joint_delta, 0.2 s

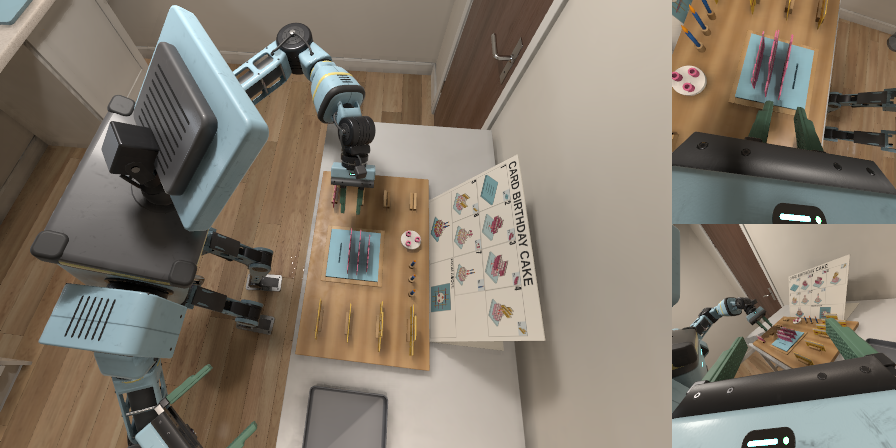R joints 28 40 64 139 -60 82 2, 311 -345 299, 64 77 -7, 74 -64 -22, 110. L joints -48 127 77 112 -60 53 -40, 473 125 120, 1 -62 -79, -100 -1 0, 31. Torso joints 396. Base. Camera 501 -273 898, -7 41 -91, 99 12 -3

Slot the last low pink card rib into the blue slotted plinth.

L499408496554491531468509
